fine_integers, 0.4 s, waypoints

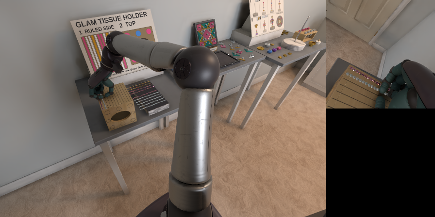R 575 41 128, -2 -6 -100, 20 98 -6, 0, tips 17 36 106, 18 57 107, 7 43 74, -9 40 66, -21 39 59. Base. Camera 10 109 579, 59 -38 -71, -54 -84 0
57535,4111,12817,-3176,-31145,996,0,1706,3629,10624,1846,5748,10724,652,4295,7435,-946,3994,6584,-2131,3892,5930,0,0,0

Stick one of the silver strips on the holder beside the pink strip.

57137,2371,14673,-4831,-30996,965,0,1714,3619,10627,1780,5803,10829,646,4312,7406,-951,4006,6543,-2111,3896,5906,-10,-13,0
